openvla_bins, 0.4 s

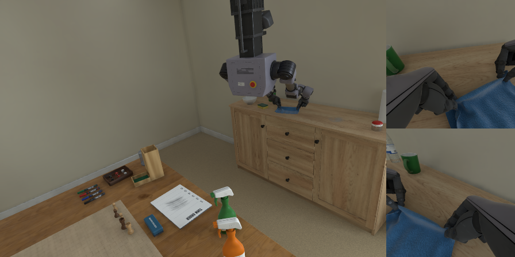R 962 -189 2260, -33 81 48, 58 -22 78, 0, tips 13 39 125, 21 51 126, 5 50 125, -12 43 56, -28 40 51. L 835 -212 2366, 34 94 -9, -71 20 -67, 0, tips 15 -39 125, 21 -51 126, 5 -49 127, -12 -43 56, -28 -40 51. Base. Camera 1737, -16 -91 -39

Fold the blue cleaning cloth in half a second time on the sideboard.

129 128 129 129 129 128 0 128 128 128 128 128 128 128 128 128 128 128 128 128 128 128 129 128 130 130 127 127 0 128 128 128 128 128 128 128 128 128 128 128 128 128 128 128 128 128 128
